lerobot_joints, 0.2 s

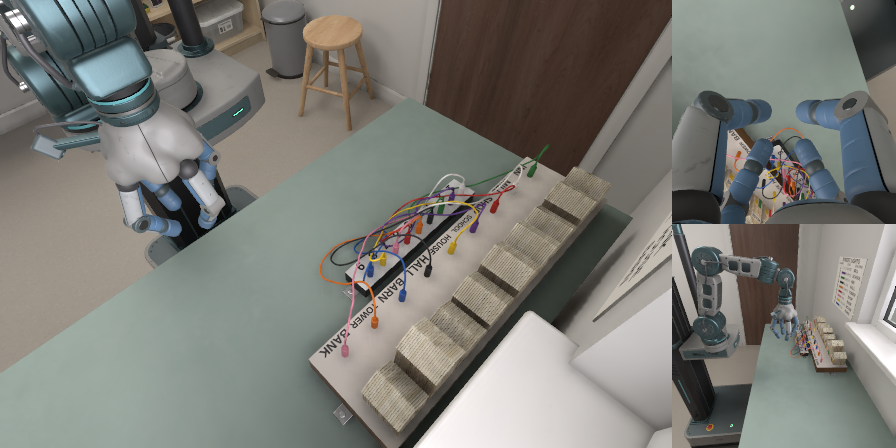R joints 70 -66 5 103 0 71 -105, 460 -175 1010, 0 0 -100, -20 98 0, 40, tips 0 -30 158, 29 0 157, 0 30 157, -30 0 158. Torso joints 559. Camera 841 -270 1404, -43 41 -80, 74 68 -5
{"j1.pos": 69.6, "j2.pos": -66.2, "j3.pos": 5.2, "j4.pos": 103.4, "j5.pos": -0.3, "j6.pos": 71.3, "j7.pos": -104.7, "grip.pos": 25, "thumb_x.pos": 0.0, "thumb_y.pos": -29.8, "thumb_z.pos": 157.8, "index_x.pos": 29.3, "index_y.pos": 0.0, "index_z.pos": 157.4, "middle_x.pos": 0.0, "middle_y.pos": 29.5, "middle_z.pos": 157.5, "ring_x.pos": -29.6, "ring_y.pos": 0.0, "ring_z.pos": 157.8, "t1.pos": 558.9}

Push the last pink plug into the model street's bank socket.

{"done": true}
